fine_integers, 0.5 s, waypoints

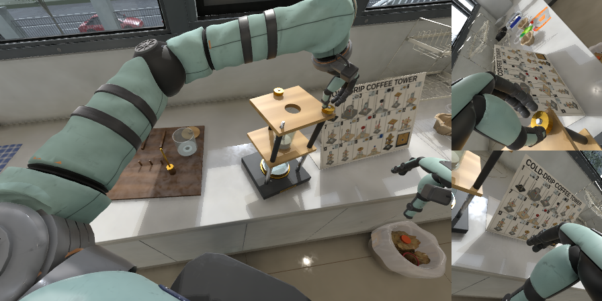R 398 -227 1053, 0 0 -100, 100 0 0, 81, tips 13 -10 103, 18 89 104, 3 90 105. L 555 -67 1119, -1 0 -100, -73 69 0, 20, tips 12 -22 104, 20 -55 105, 5 -56 105. Base. Head 22 45. Camera 123 29 1384, 58 27 -77, 37 -93 -4
39824,-22721,105338,-22205,-22177,-40,8060,1266,-1037,10330,1779,8898,10428,341,8962,10528,55488,-6654,111862,12395,-28797,32,2032,1241,-2235,10416,1997,-5461,10537,529,-5593,10480,0,0,0,3857,7806

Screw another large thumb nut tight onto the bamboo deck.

39871,-22644,105329,-22209,-22207,5,8060,1258,-1031,10331,1784,8896,10429,337,8961,10529,55539,-6679,111891,12398,-28792,32,437,1340,-3007,10295,1938,-5027,10473,529,-5200,10380,6,17,2,3854,7804
